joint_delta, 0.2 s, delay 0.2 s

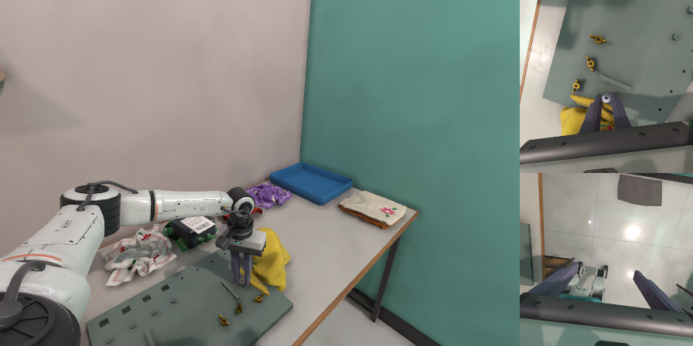R joints 135 32 -106 93 -52 98 -122, 416 -145 415, 0 0 -100, 0 -100 0, 128. L joints 56 73 -71 85 -99 76 -136, 433 490 42, -1 0 -100, -53 85 0, 21. Torso joints 387. Base. Head 49 24. Camera 131 69 610, 60 69 -41, 75 -66 0

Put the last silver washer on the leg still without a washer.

R501500500501500500501500 L512534513534513525516479
